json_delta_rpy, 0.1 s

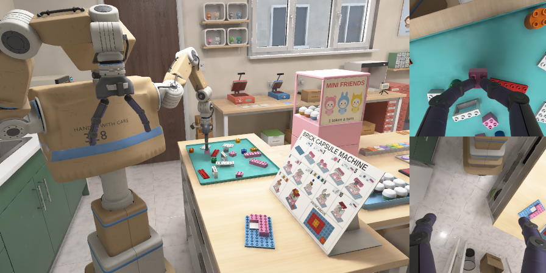R 342 -56 418, 0 0 -100, 0 100 0, 126, tips 0 -74 146, 0 74 147. L -119 572 76, -1 0 -100, -79 62 1, 6, tips 0 11 146, 0 -12 147. Base. Camera 1002 -282 629, -76 57 -33, 61 79 -4

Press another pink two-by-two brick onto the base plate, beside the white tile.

{"right": {"position": {"x": 0.4, "y": 0.3, "z": -0.1}}, "left": {"position": {"x": 16.8, "y": -3.6, "z": 0.3}, "rotation": {"roll": 0.2, "pitch": -0.3, "yaw": -0.3}, "grip": 0.00}}
